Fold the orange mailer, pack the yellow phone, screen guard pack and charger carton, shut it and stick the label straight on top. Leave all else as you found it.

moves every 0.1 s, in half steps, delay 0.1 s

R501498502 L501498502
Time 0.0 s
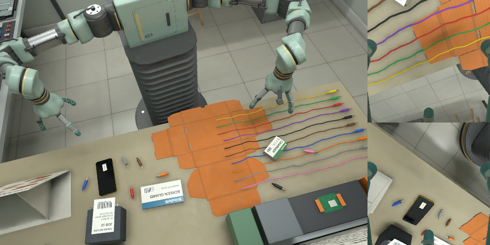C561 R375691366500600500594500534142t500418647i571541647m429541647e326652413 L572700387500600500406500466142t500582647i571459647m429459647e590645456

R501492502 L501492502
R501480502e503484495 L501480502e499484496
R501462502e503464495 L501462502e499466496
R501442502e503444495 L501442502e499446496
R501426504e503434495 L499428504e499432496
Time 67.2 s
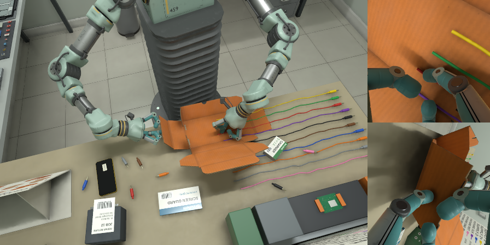C561 R465718366583553517555417490010t500500647i517510609m483510608e374672411 L527735372456589491528523593010t500499644i517491608m483490608e584667438

R541472511546524493500 Lt500527511
R547474512546522493500
R554476514544520494500 Lt500527511
R563478516536516496500 Lt500526512
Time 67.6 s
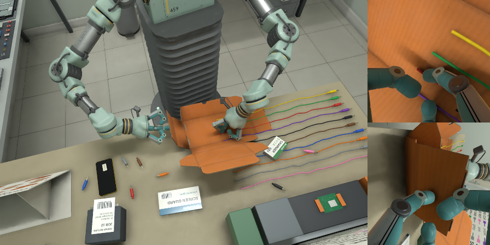C561 R471714367587545518549420464010t500501646i517510609m483509608e375673410 L527735372456589492528523593010t500499644i517491608m483490608e584667438

R563484516527512499500
R549488513516508499500 Lt500526512
Rt500499500 Lt500527512
Lt500528511
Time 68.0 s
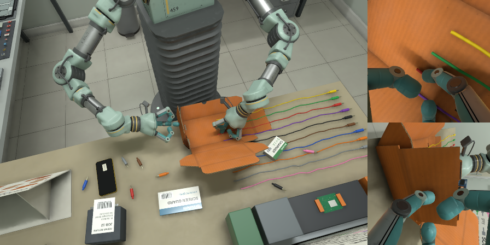C561 R481711369590540518544427447011t500501646i517510609m483509608e379675407 L527735372456589492528523593011t500498645i517491608m483490608e584667438

Lt500528511
Rt500499501
Lt500528511
R500498500
R493490498496498507500t500499501 Lt500529511
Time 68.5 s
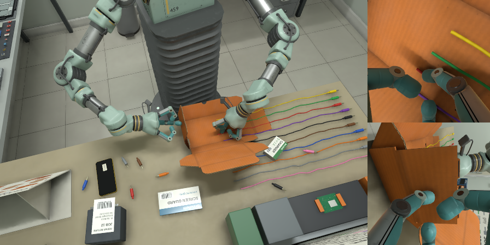C561 R481710370590540518543428446010t500501646i517510609m483509608e379675407 L527735372456589492528523593011t500498645i517491608m483490608e584667438

R484480494490496517500
R477462492485494529500
R475448493482494538500t500499501
R480432495482496547500
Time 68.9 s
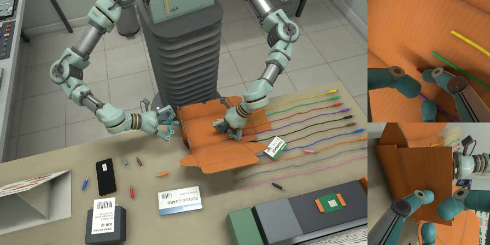C561 R478707369584551518553430451010t500500647i517510609m483509608e377668405 L527735372456589492528523593011t500498645i517491608m483490608e584667438

R487424498483498551500 Lt500529512
R496428501484502554500t500500499
R507444504486506554500t500501499
R529468508492514552500
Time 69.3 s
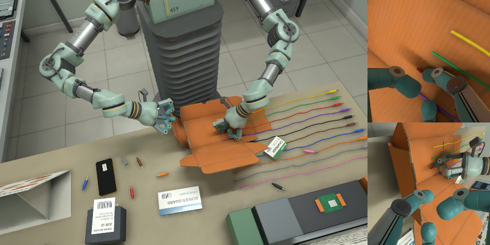C561 R476698369570570514568441457010t500499647i517510609m483509608e377659401 L527734372456589491528523593011t500498645i517491608m483490608e584667438

R554492514499522548500 L497528511
R574512520506530544500 L498514509504498499500
R588526523510536541500 L500498506504496499500
R588544525511540540500 L500478506
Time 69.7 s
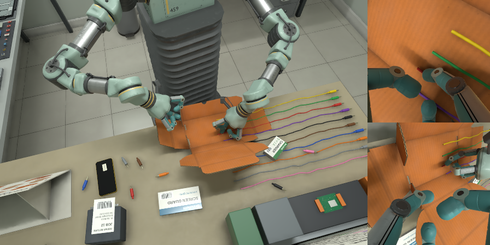C561 R483697370552585508576459449010t500500647i517510609m483509608e386654392 L527734372456589491528523593010t500499646i517491608m483490608e584667438

R586560525511540538500 L501460510t500529510
R582586527510540537500 L516452518494504502500t500523507
R577608524507536531500 L532454526485512506500
R574624520505528524500 L551462533472518510500t500491497
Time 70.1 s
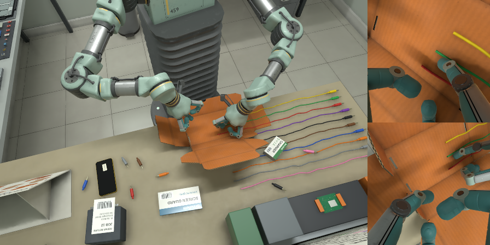C561 R495707373535593505570477432010t500500647i517510609m483509608e403654383 L527729373456589491527523594027t500525656i517491608m483490608e586664438

R565628517 L565472540464524512500t500480493
R549616511 L572484542457526510500t500479492
R529598506 L576488541455526509500t500484493
R512576505 L579494536454524505500
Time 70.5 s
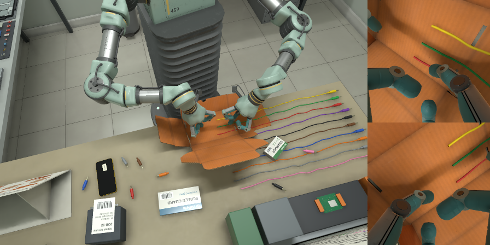C561 R505726375528596504565484426010t500500647i517510609m483509608e418663382 L537725377449584481536541584014t500507649i517491608m483490608e597666449

R500558506 L582496527451522503500
R493544510 L588500510451520502500
R489534513 L595504492449520498500t500499500
R489526513 L600508465451518495500
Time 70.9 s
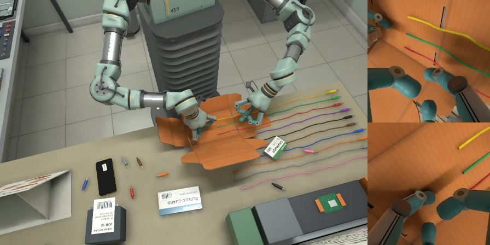C561 R505735376528596503565483426013t500504644i517510609m483509608e419670384 L551725380444575466544562564010t500500647i517491608m483490608e607672466

R492522509t500495503 L603514444455514494500
Rt500493504 L593516432463510494500
Rt500490506 L575516435472508496500
Rt500489508 L550510455480504495500
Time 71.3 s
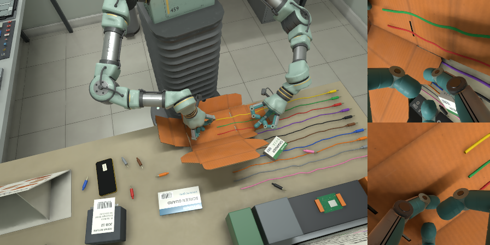C561 R505736377529596503565483426016t500509640i517510609m483509608e419671385 L565727371443568455550573547010t500500647i517491608m483490608e605677467

Rt500487509 L526506476489502497500
Rt500485510
hold
Rt500483510
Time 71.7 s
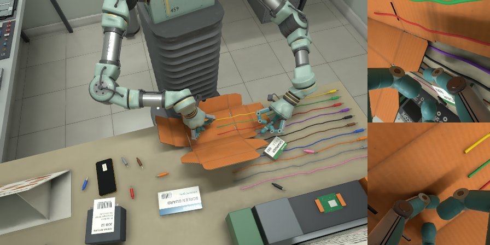C561 R505736377529596502565482426015t500508641i517510609m483509608e418671385 L568728368443566452551575543010t500500647i517491608m483490608e603678466

Rt500482511
hold
Rt500481511
Rt500479511 L498498499
Rt500478512
Rt500477512 L497498497
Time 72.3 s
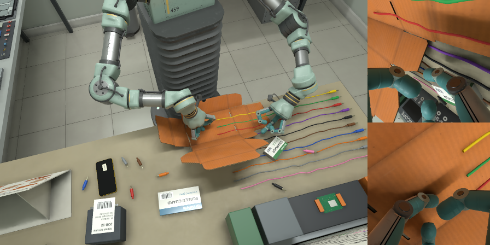C561 R505735377529596502565482426015t500507642i517510609m483509608e418670385 L568728367443566452551575543010t500500647i517491608m483490608e603678466

Rt500475512
Rt500475512
Rt500474512
Rt500472512
Rt500472512
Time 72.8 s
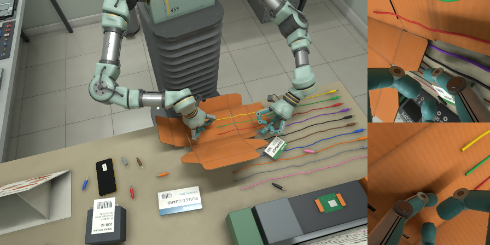C561 R505735376529596502565482426013t500505644i517510609m483509608e418670384 L568728367443566452551575543010t500500647i517491608m483490608e603678465

Rt500471512 L492506494
Rt500470512 L479518483500498500500
Rt500469512 L460528482502496499500
Rt500468512 L438528495503496497500
Rt500468512 L431512520501498498500e501508510
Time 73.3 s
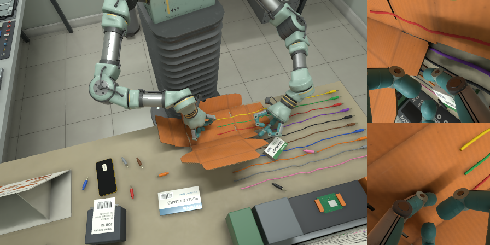C561 R505735376529596502564481426012t500504644i517510609m483509608e419670384 L565730365443567451550575544010t500500647i517491608m483490608e601679464

Rt500467513 L432486546498500501500e522500535
L434468560497498503500
Rt500467512 L426462562500496500500
L414470547507490494500
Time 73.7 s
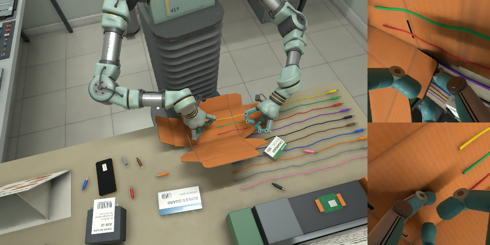C561 R505734376530596501564481426012t500503646i517510609m483509608e419670384 L555729371444567450550575544010t500500647i517491608m483490608e603680467

L407478524515484487500
Rt500467511 L406490500522476481500
Rt500467511 L413500479525470478500
L428510466524468481500
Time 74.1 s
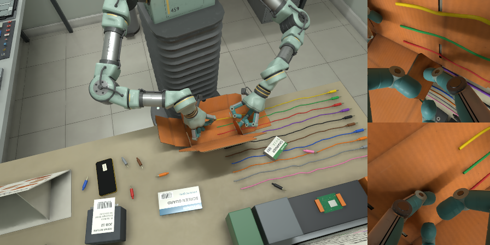C561 R505734376530596501564481426011t500502645i517510609m483509608e419670384 L543727375453574451551568553010t500500647i517491608m483490608e604677467

L444518458520470484500
Rt500467512 L462520461513478488500
L476516474
hold
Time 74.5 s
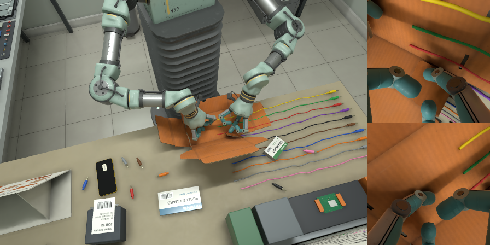C561 R505735376530595501564481426011t500502645i517510609m483509608e419670384 L534730369467582454548557567010t500500647i517491608m483490608e595677453

Rt500466512
L499498498502498499500
hold
Rt500467511 L504492507499502502500
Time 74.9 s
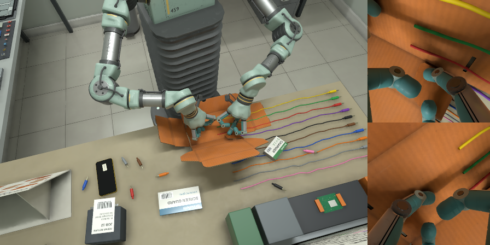C561 R506734376530595501564481426011t500502645i517510609m483509608e419670384 L534731368468583454547556568010t500500647i517491608m483490608e594677453

L515482523493508504500
L529476535488516510500
L543476542483524513500
L553480539480528516500
